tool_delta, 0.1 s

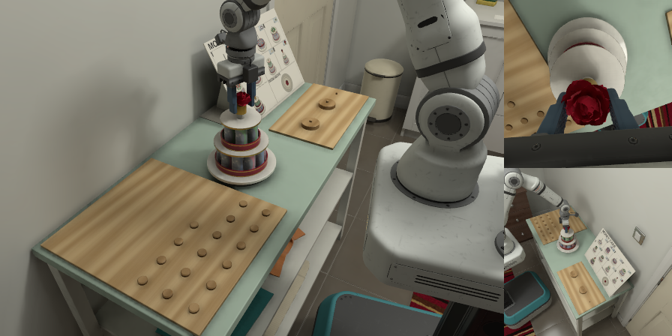R -24 490 883, 1 100 0, 76 0 65, 46. Base. Camera 1447, 0 62 79, 100 0 0

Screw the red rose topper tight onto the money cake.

R503499499500500555497 B500500500
